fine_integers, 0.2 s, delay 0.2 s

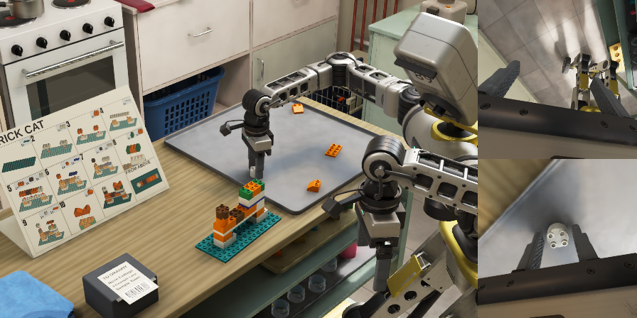R 439 -345 22, 0 0 -100, 24 -97 0, 44. L 319 377 283, 0 0 -100, 0 -100 0, 110. Base. Camera 631 1316 1081, -7 -85 -52, -100 9 0
43861,-34481,2217,-31189,-3736,-7,4405,31858,37735,28289,31414,3,2,11000,0,0,0

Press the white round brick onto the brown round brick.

43856,-34481,2232,-31200,-3642,-9,44,31859,37741,28288,31415,3,3,11000,15,9,3
